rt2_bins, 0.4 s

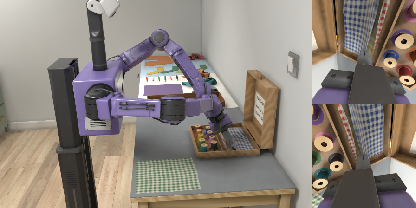R 610 -58 51, 44 1 -90, 90 2 44, 2. L 606 132 50, 44 1 -90, -90 -2 -44, 2. Base. Camera 309 -1480 762, -2 94 -34, 100 0 -5

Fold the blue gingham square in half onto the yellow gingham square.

0 121 128 123 127 130 128 247 121 128 123 127 129 128 247 128 128 128
